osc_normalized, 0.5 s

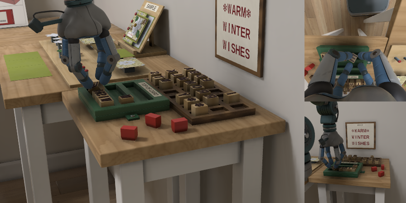R 439 -155 57, 11 -1 -99, 75 66 8, 29, tips 0 -24 157, 24 0 158, 0 24 157, -24 0 158. Base. Camera 156 -1108 337, 38 87 -33, 91 -41 -4

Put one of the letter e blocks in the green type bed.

[0.001, 0.009, -0.007, 0.007, 0.041, -0.014, 0.57, 0.000, -0.029, -0.003, 0.031, 0.000, 0.000, 0.000, 0.031, -0.004, -0.031, 0.000, 0.002, 0.000, 0.000, 0.000]
